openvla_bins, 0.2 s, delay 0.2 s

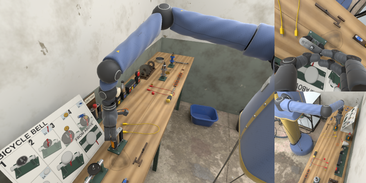R -128 222 808, -2 85 53, 9 53 -84, 0, tips 0 -12 159, 15 13 161, -15 5 157. Base. Camera 736, 2 -84 -54

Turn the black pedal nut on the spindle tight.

129 129 125 129 63 87 11 128 127 128 128 128 128 128 131 129 128 128 128
